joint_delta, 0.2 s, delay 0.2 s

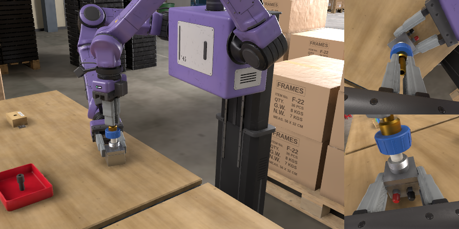R joints 101 21 34 105 102 -43 9, 450 60 32, 19 95 -26, 98 -20 0, 50. L joints 152 -9 23 107 8 -51 163, 454 76 131, 0 0 -100, -85 -52 0, 12. Torso joints 758. Base. Camera 823 985 520, -49 -79 -36, -85 53 0

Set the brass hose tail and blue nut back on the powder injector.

R502501500502500501500490 L472495498502478533500488 T499 B500500500
